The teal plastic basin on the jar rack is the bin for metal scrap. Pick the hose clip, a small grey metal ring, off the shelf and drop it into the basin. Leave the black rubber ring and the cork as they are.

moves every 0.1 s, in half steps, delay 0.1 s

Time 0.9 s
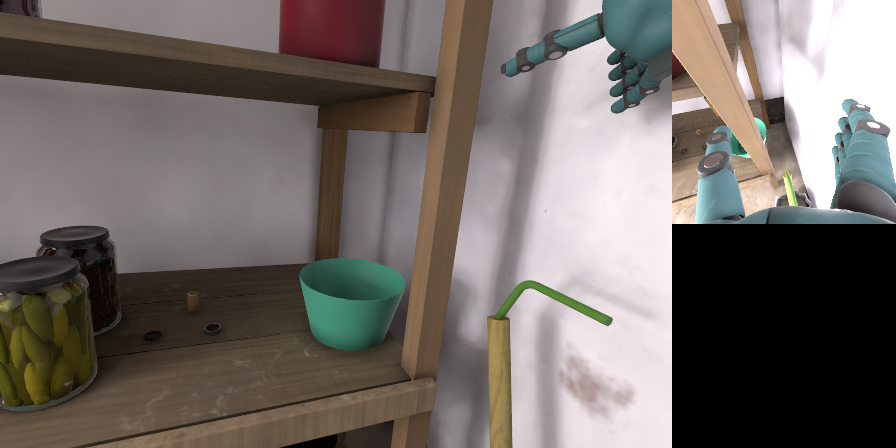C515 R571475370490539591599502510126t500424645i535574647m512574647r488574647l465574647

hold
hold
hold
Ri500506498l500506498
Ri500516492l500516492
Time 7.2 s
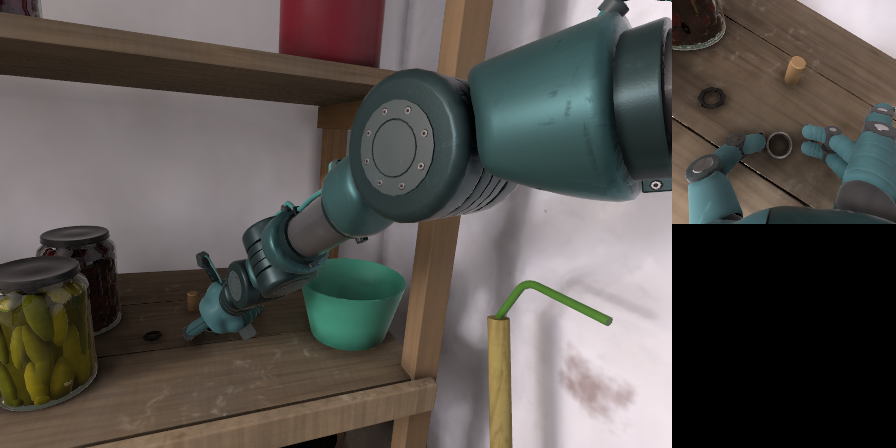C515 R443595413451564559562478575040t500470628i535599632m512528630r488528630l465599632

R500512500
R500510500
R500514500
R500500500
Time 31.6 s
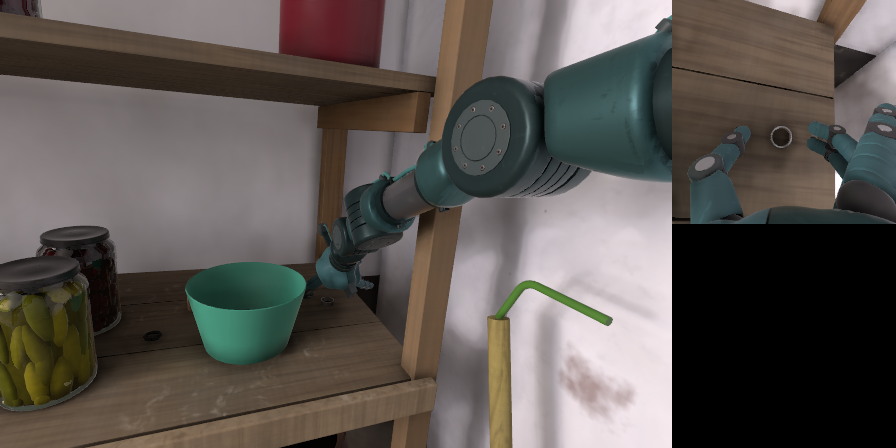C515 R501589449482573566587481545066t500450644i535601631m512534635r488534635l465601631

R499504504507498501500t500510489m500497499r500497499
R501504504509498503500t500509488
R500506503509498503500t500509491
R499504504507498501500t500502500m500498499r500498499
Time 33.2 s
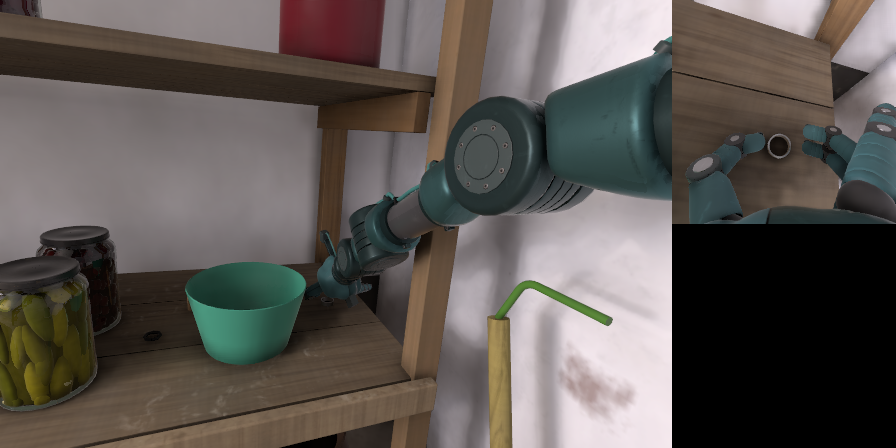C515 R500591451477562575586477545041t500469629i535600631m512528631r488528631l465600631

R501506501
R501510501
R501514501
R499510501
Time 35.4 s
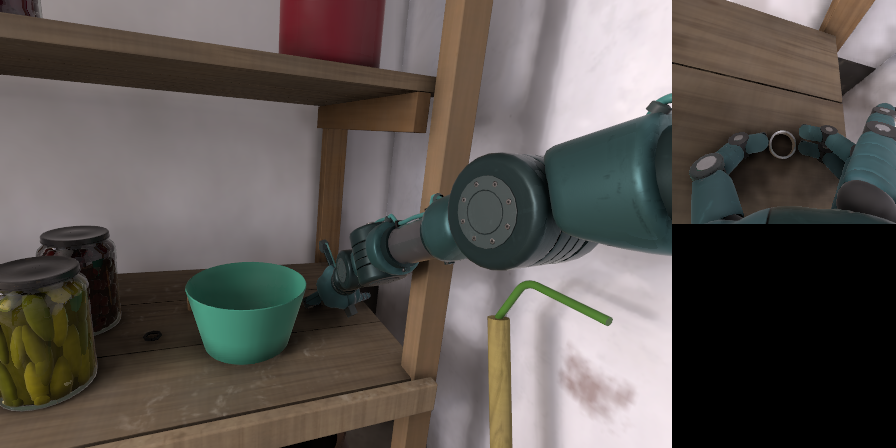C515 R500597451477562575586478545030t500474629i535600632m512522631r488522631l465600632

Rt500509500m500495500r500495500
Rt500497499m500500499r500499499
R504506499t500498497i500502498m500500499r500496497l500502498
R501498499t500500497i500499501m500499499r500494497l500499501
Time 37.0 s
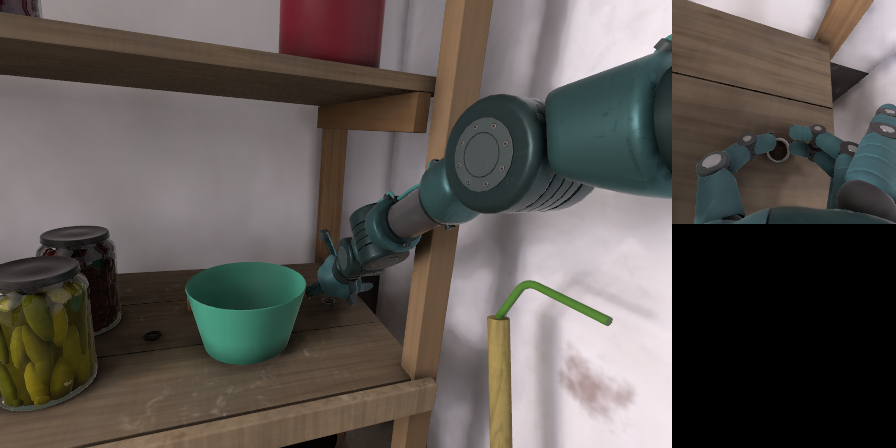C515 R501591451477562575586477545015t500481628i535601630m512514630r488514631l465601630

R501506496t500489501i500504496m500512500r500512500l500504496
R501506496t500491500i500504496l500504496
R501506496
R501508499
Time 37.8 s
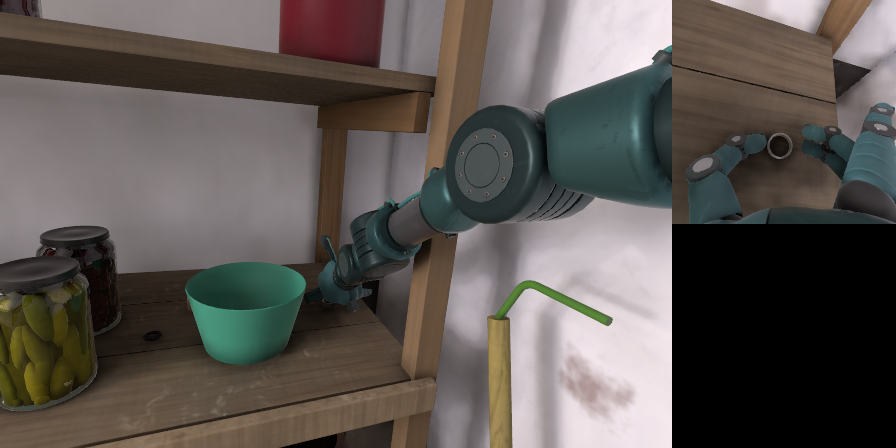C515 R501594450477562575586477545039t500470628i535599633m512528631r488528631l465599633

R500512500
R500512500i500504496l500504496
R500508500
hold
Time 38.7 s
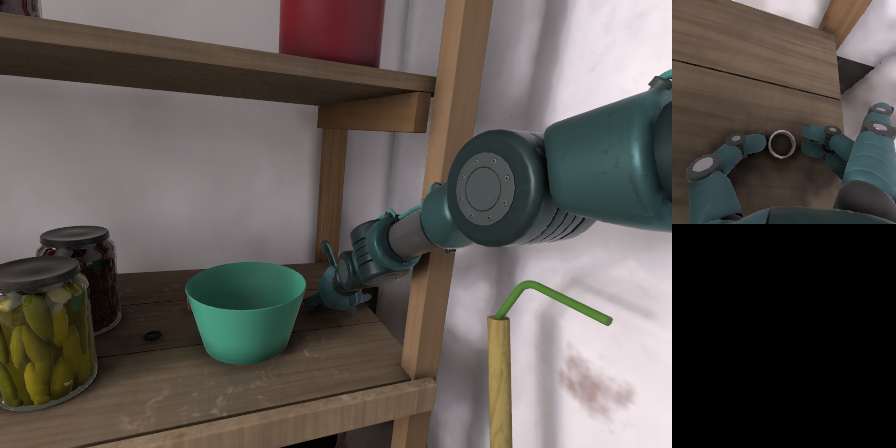C515 R501597450477562575586478545039t500470628i535598633m512528631r488528631l465598633

Rt500511500m500489500r500489500
Rt500510500m500493500r500495500
Rt500496500m500495500r500500499
Rt500497499m500500499r500497498
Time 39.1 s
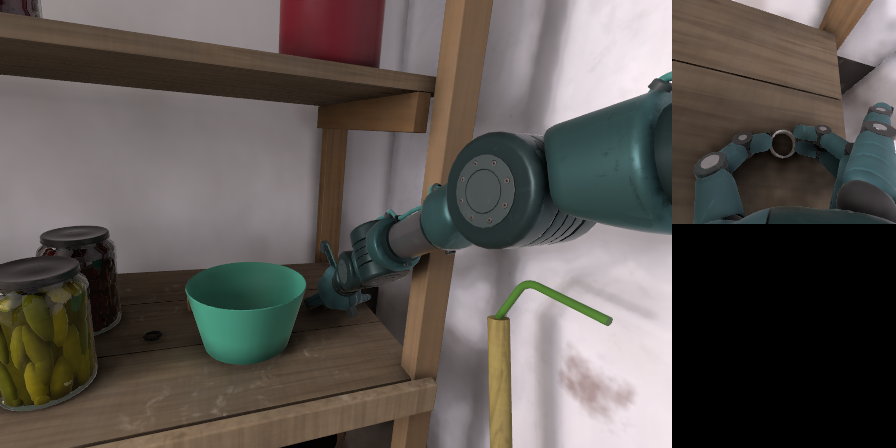C515 R501597450477562575586478545023t500477629i535598633m512517631r488520632l465598633

Rt500499498i500503497m500499499r500494498l500503497
Rt500502497i500499500m500498498r500494498l500499500
Rt500504498i500496503l500496503
Rt500506498i500496503m500496499r500494498l500496503
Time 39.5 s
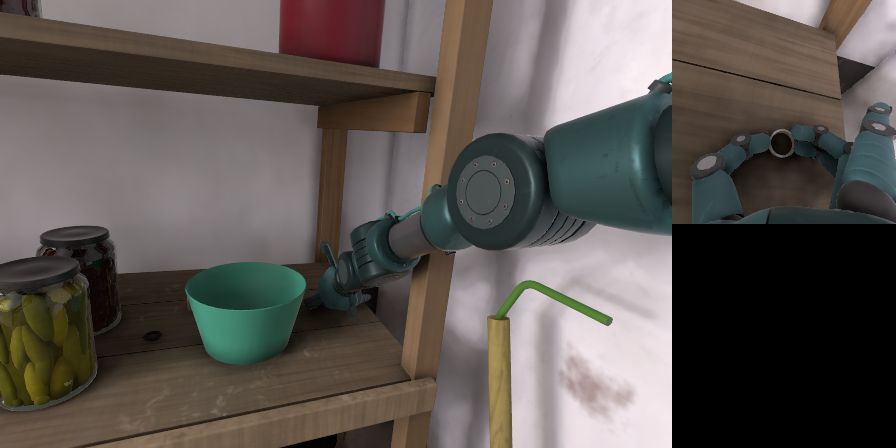C515 R501597450477562575586478545024t500475628i535596634m512515630r488519631l465596634

Ri500497502l500497502
Ri500498501l500498501
Rm500498500r500493498l500498501
Rt500506498i500501499r500492498
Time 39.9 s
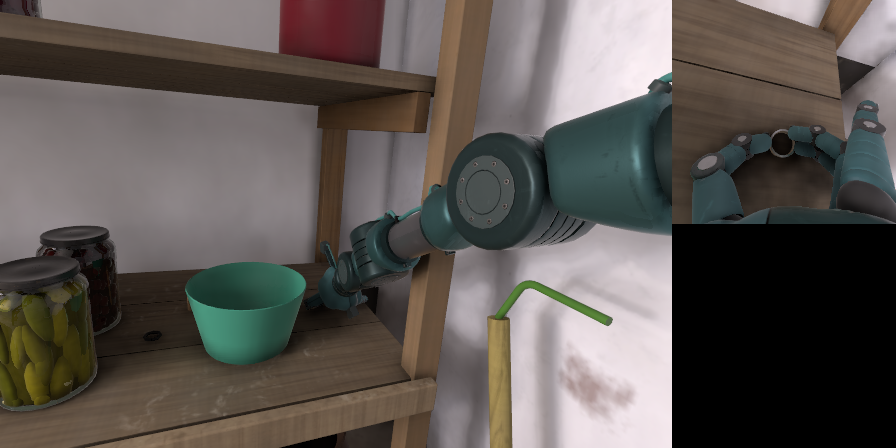C515 R501597450477562575586477545021t500476628i535589640m512512629r488519631l465591639

R499502499
R500502494
R501502490
R504502482
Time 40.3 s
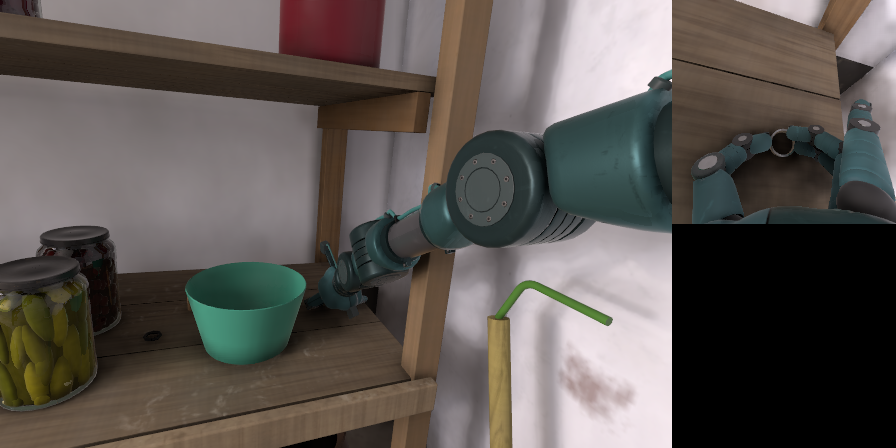C515 R502597450478562575586477545020t500477629i535584643m512511629r488519631l465589640

R508504472
R509504464
R512502459
R513502457
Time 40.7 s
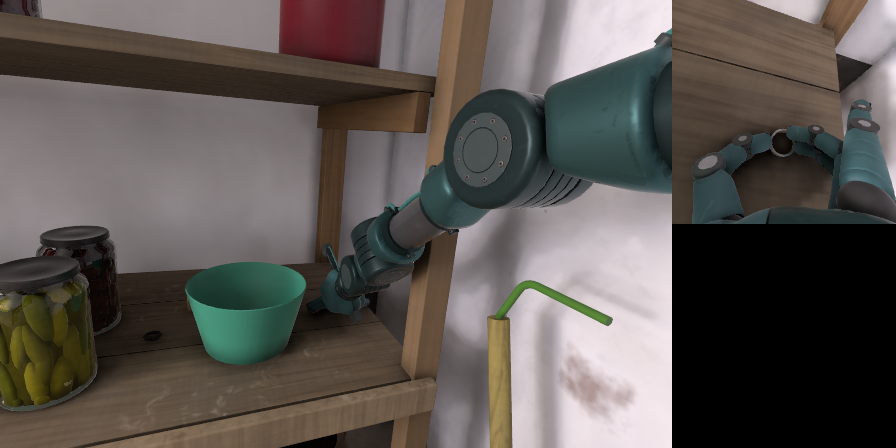C515 R503597445478562575586476545020t500477629i535584643m512511629r488519632l465588640

R515504459
R512504464
R508504472
R505504480t500504498i500503498r500495498
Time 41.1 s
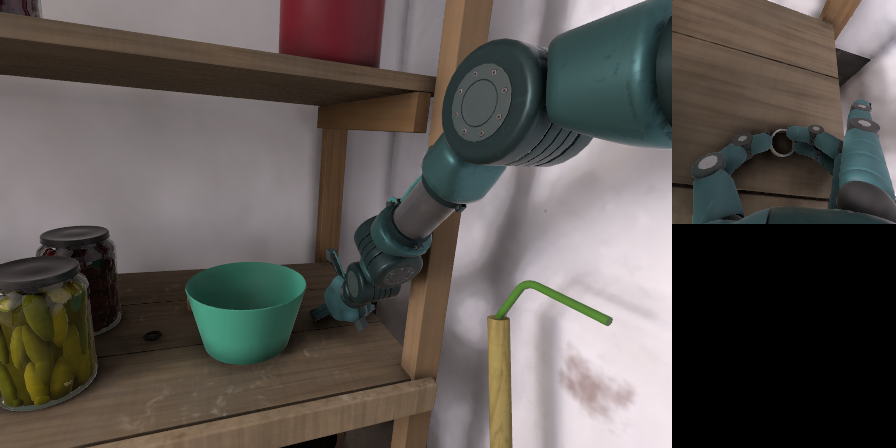C515 R505597437478562575586476545020t500477629i535584643m512511629r488519632l465588641

R504502490t500501500i500501500r500499500l500501500
Rt500499500r500501500
R501500499m500501500
R501496499t500498500m500502500r500501500l500498501
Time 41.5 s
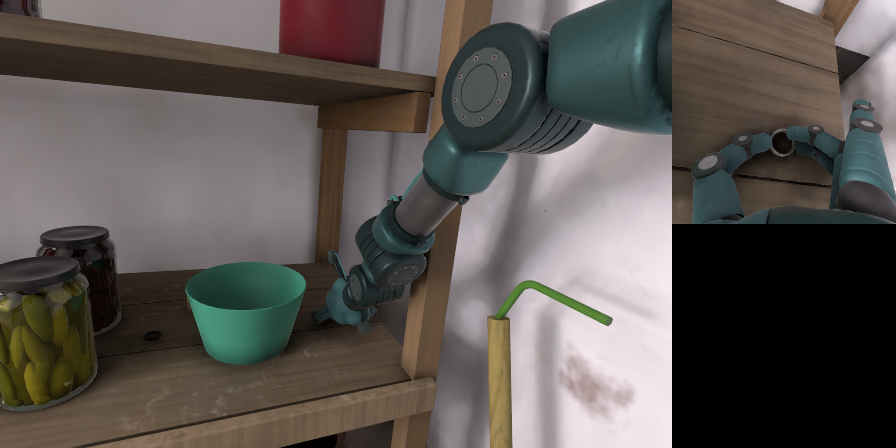C515 R506597435478562575586476545020t500477629i535584643m512511629r488520632l465589640

R500492500t500498500i500499501r500501500l500497502
R500486500499500501500t500496500i500503498m500506501r500504500l500499501
R500482500493502499500t500494500i500509494m500512501r500506499l500508494
R501480499486504495500t500493501i500511493m500514501r500507499l500508494
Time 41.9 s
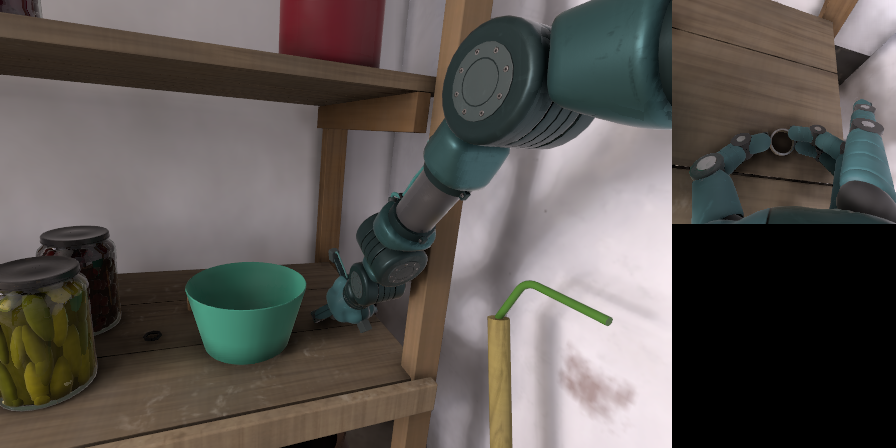C515 R506596435477562575586477545023t500475629i535585643m512512629r488521632l465588641

R499482499477504492500t500495500i500515489m500511501l500512491
R500486500472504492500t500498500i500510492
R500490503469506489500
R500496500469506489500i500504496l500506495
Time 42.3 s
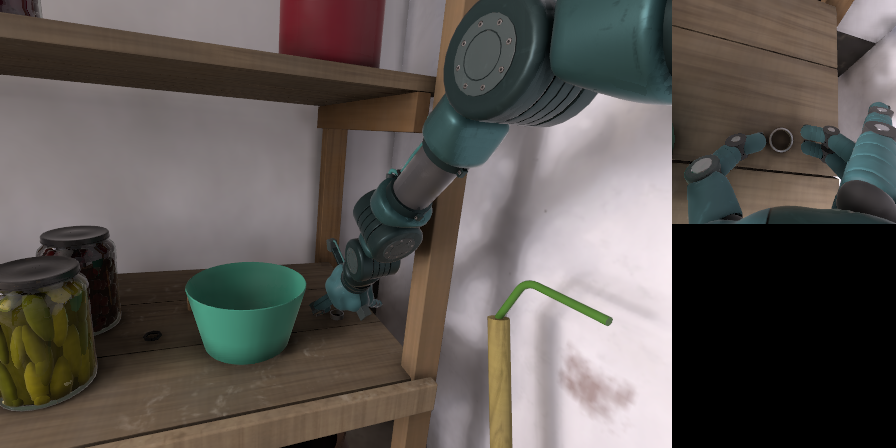C515 R506592434482573566587480546039t500470629i535598633m512527630r488528631l465596635

R499498499470506491500i500503497
R500498500474504492500l500503497
R500500500482502493500
R500500500487502496500i500501499
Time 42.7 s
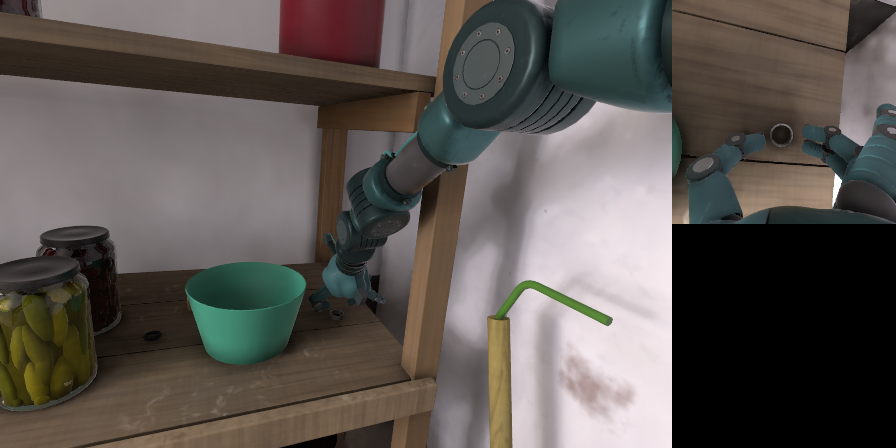C515 R507592434489585551587483546040t500470628i535601630m512527630r488528631l465601630

Rl500503497
R501500501499500499500
hold
R500500500
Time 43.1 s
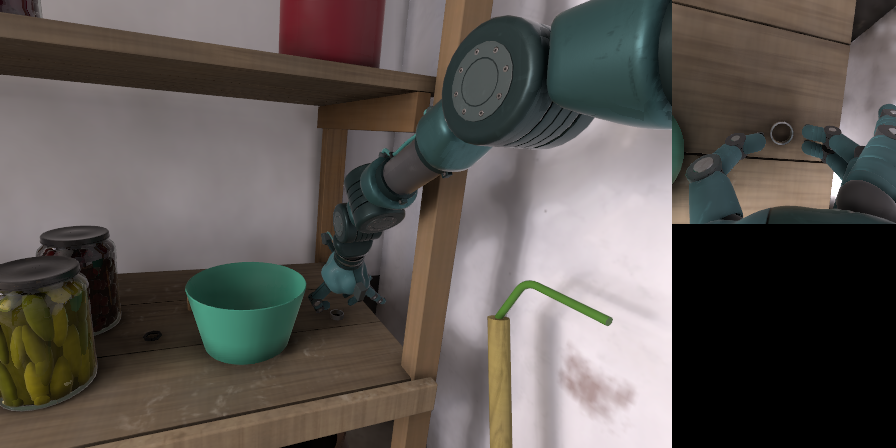C515 R507592434492589545587484546040t500470629i535602629m512527630r488528631l465600632

hold
hold
R499502501
R499504504
R499508504
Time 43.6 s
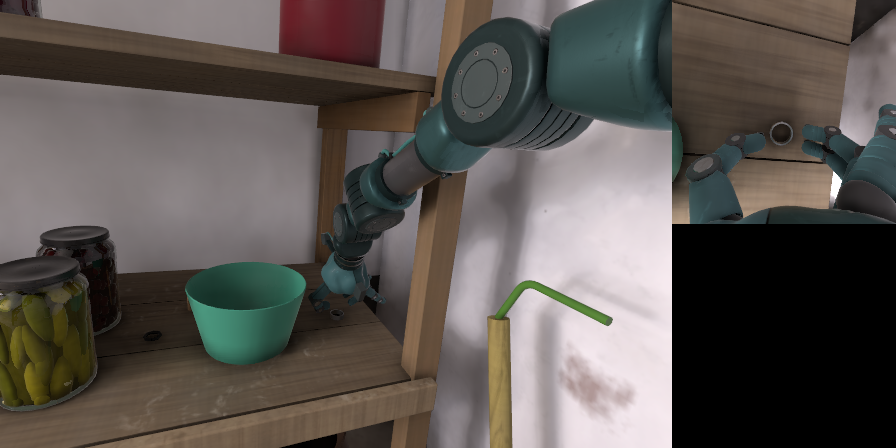C515 R507592434492589545587484547040t500470629i535602629m512527630r488528631l465600631

R500510506
R499512504
R500512503
R499512501
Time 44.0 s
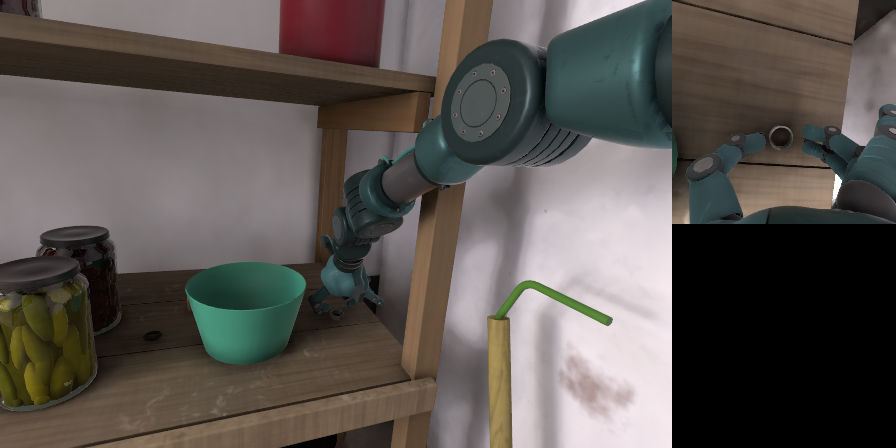C515 R506594435492589545587484547040t500470629i535602629m512527630r488528631l465600631

R500512500
R500512500
R500512500
R500514500
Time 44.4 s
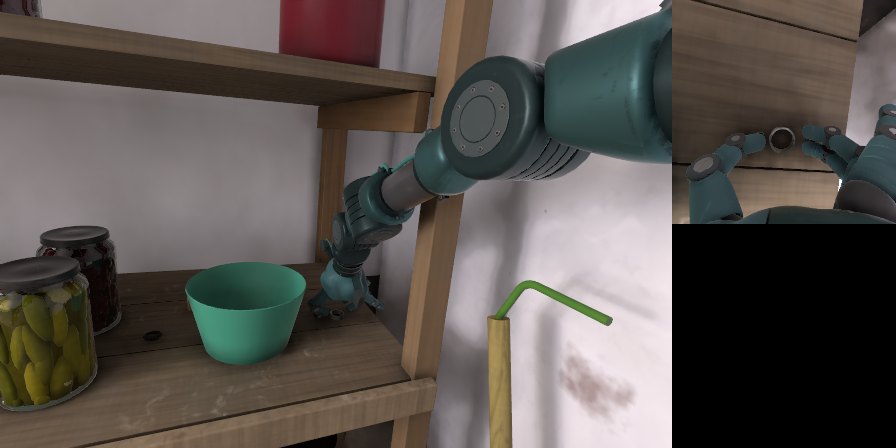C515 R506596435492589545587484547040t500470629i535602629m512527630r488528631l465600631

R500512500
R500512500
R500500500
hold
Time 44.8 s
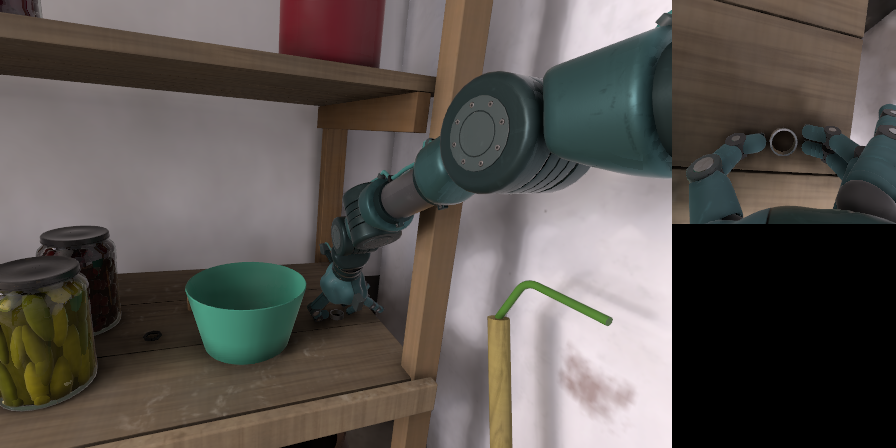C515 R506598435492589545587484547040t500470628i535602629m512527630r488528631l465600631

hold
hold
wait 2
R499502501t500501500m500499500r500498499l500503498
R499504501t500505500m500496500r500495499
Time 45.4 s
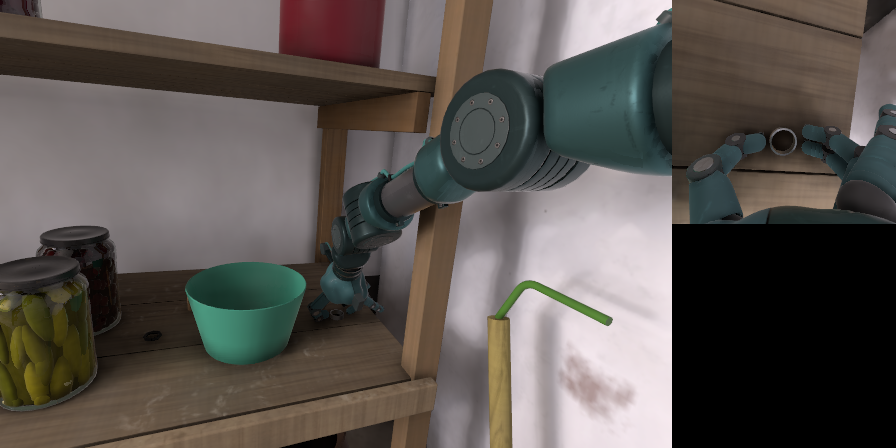C515 R506598435492589545587484547040t500470628i535602629m512527630r488528631l465600631

R500506500t500508500m500492500r500492500
Rt500511500m500490500r500490500
R503506500t500510500m500489500r500489500
Rt500503500m500495500r500498500
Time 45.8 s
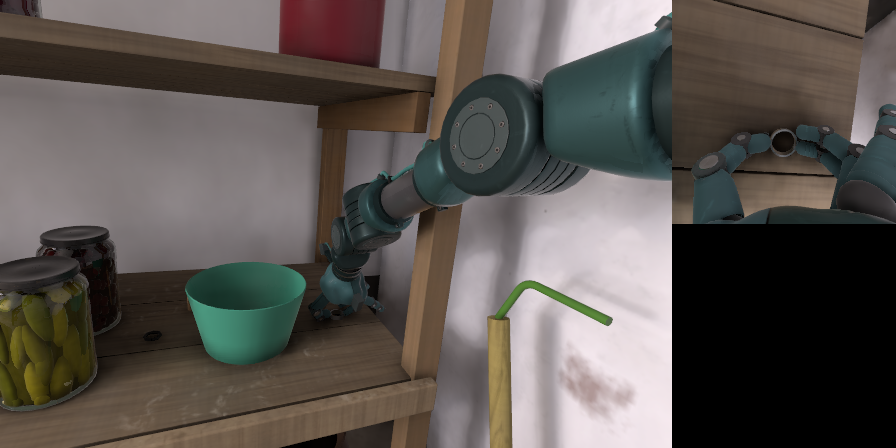C515 R506598435492589545587484547025t500476628i535602629m512519630r488521631l465602629

Rt500495500m500496500r500500499
Rt500498499i500499501m500501500r500496498l500499501
R501498499t500500498i500497503m500499499r500495497l500495504
R500490497t500503499i500494505m500499499r500494498l500494505
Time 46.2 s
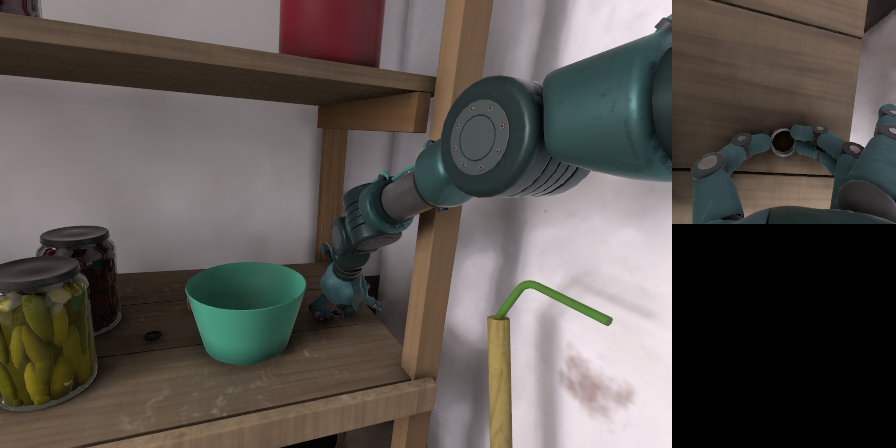C515 R506598436492589545587484547024t500476628i535602629m512515630r488521631l465602629

R500480500t500503498i500494505l500494505
R500474500t500505498i500494505m500496499r500494499l500494505
R500472500t500506498i500494505l500494505
R500478500i500493505r500493498l500493505
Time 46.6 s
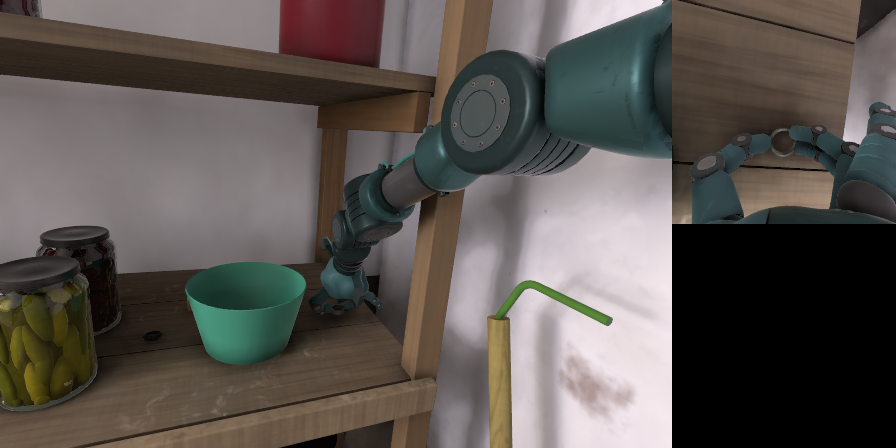C515 R506595435492589545587484547022t500476628i535596634m512514629r488520631l465596635

R500486500i500493504l500493504
Rt500503499i500494504m500501501r500494498
Ri500495503l500497502
Rl500498501
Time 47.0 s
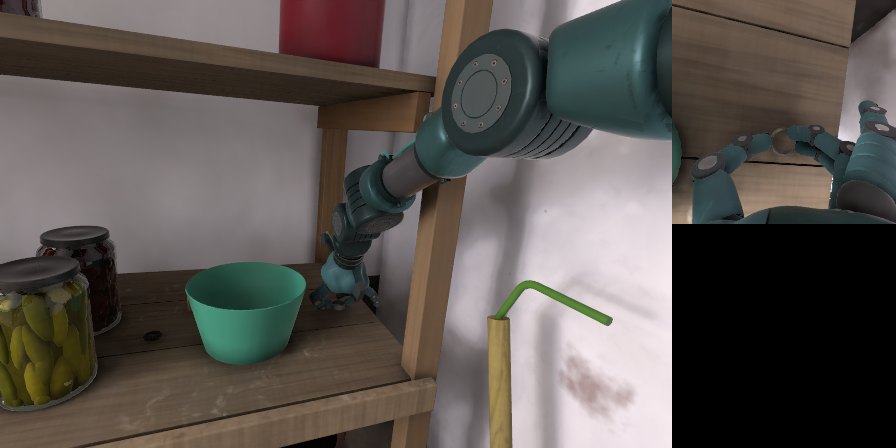C515 R506592435492589545587484547021t500477628i535588640m512511629r488520632l465587640

Ri500499500l500499500
R499492504500502500500i500501499
R497476506l500502499
R493454510500504497500
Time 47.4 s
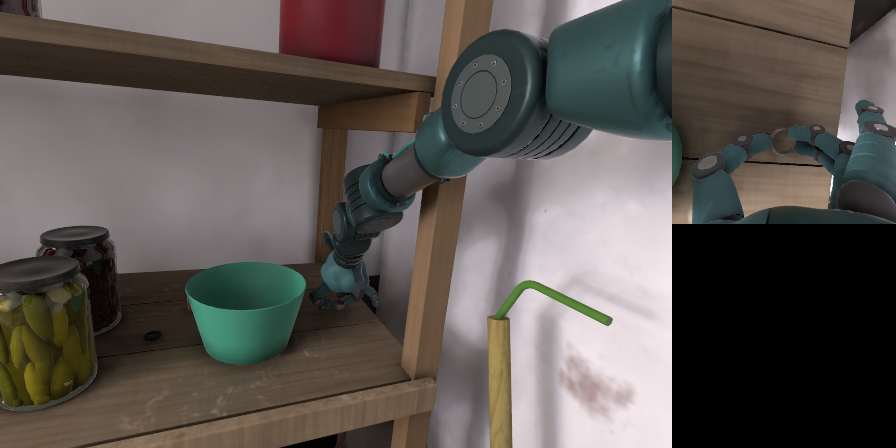C515 R506591436492589545587484546021t500477628i535586641m512512630r488520632l465586641

R490436513501506493500
R483424512503508491500
R472412509506510491500
R457412495506510491500i500501499
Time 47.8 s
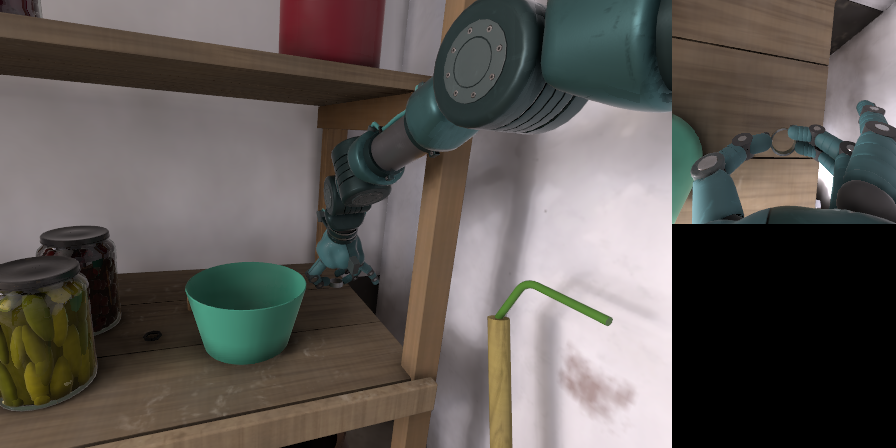C515 R504580438497589546588481543021t500477628i535587640m512512630r488520632l465588640

R439420480507510490500
R429442464507508487500
R420466450507506487500t500503499
R417488439504504487500i500499501l500498501
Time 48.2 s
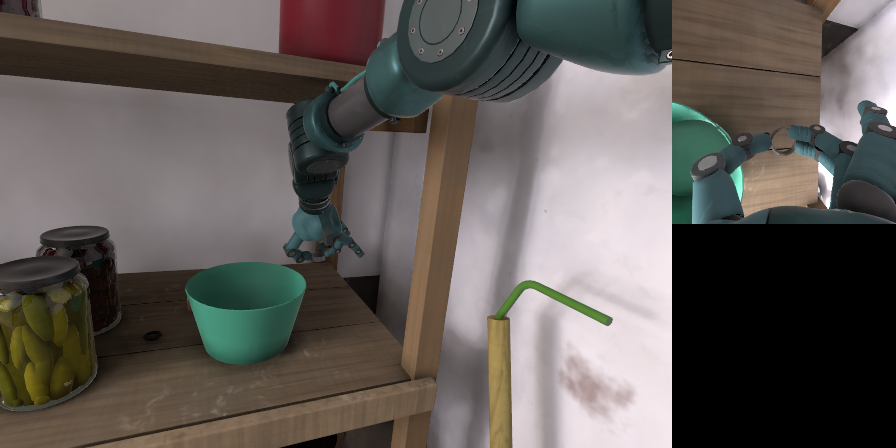C515 R492563433507586550589472535021t500477628i535588640m512512630r488520632l465588640

R423508433501502490500i500497502l500497501
R432526435500500494500r500494498
R448534447501498496500t500504499i500497502l500497501
R461536460i500497502l500498502
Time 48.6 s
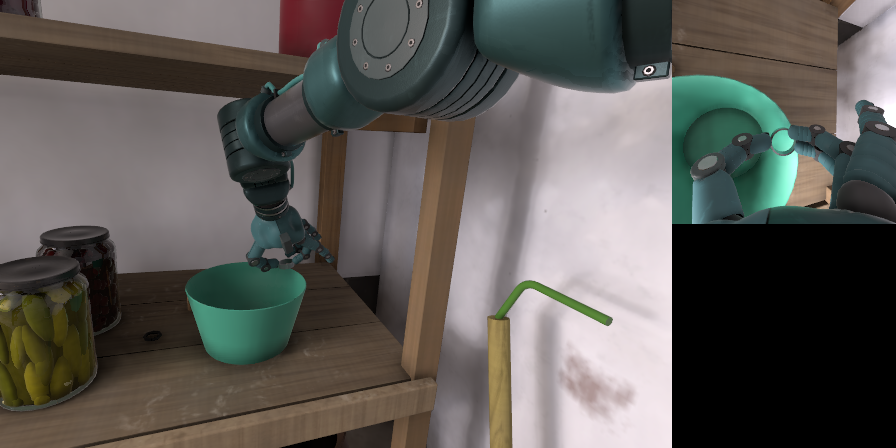C515 R478564422512585551588467534021t500476628i535586641m512512630r488520632l465585641

R471532469500498497500i500497502l500498502
R480524478r500493497l500498501
R487518485
R493510490
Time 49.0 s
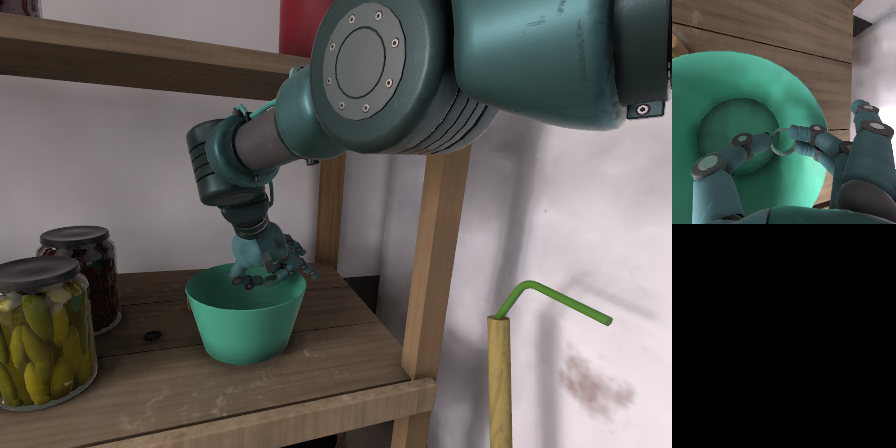C515 R471571415513585552587465535021t500477629i535582643m512512630r488520632l465582643

hold
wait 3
Rt500503499i500499500r500495498
Rt500501500i500499500r500498500
Rt500499500i500501500r500501500
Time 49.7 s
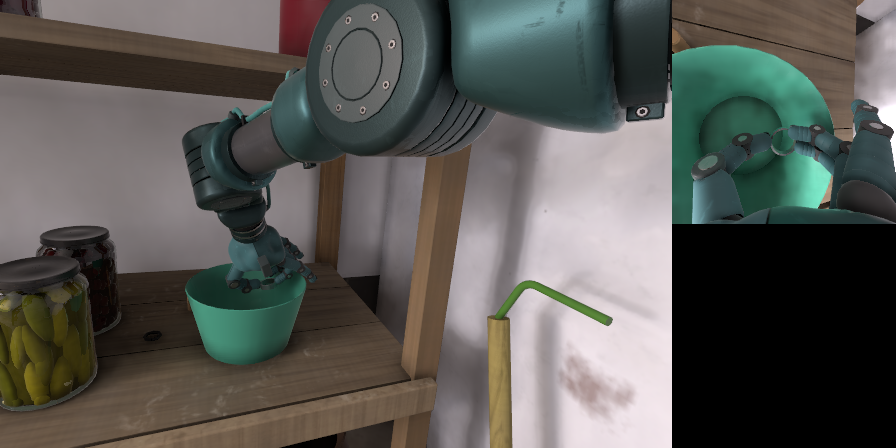C515 R471572414513584552587465535021t500477629i535582643m512512630r488520632l465582643

Ri500501500m500501500
Rt500499500m500502500
Rt500498500r500501500
Rt500497499i500507496m500507500r500503499l500508496
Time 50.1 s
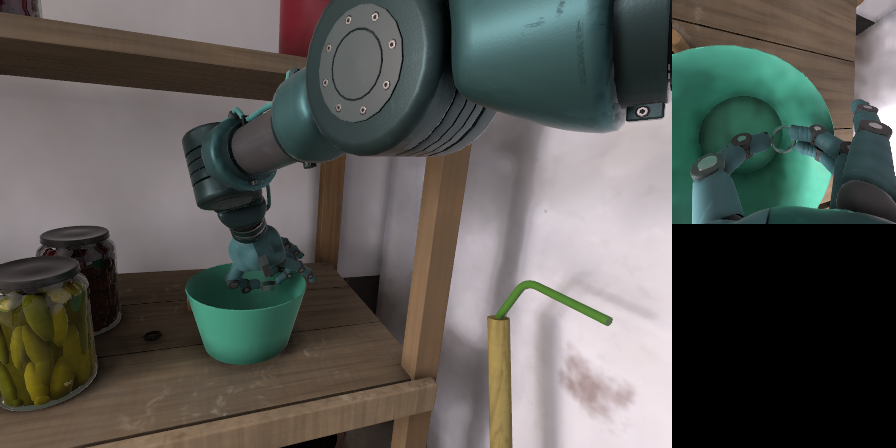C515 R471572414513585552587465535023t500476629i535582643m512513630r488521632l465582643

Rt500494500i500512492m500512501r500506499l500514492
Rt500496500i500513492r500505499l500516490
Rt500498500i500512491l500512491
Ri500509493l500507494
